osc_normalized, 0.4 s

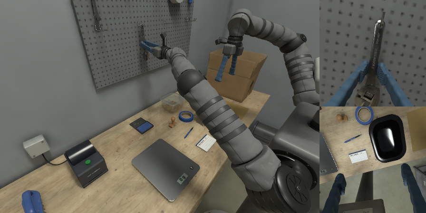R 425 -143 1306, 0 0 -100, 0 -100 0, 124. L 874 55 1423, 98 11 13, 11 -99 2, 20. Camera 82 599 1612, 64 -53 -56, -64 -77 0

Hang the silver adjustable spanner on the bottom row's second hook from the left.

[0.000, 0.000, 0.000, 0.000, 0.000, 0.000, -1.00, 0.028, 0.006, -0.003, -0.001, -0.058, -0.011, 1.00]
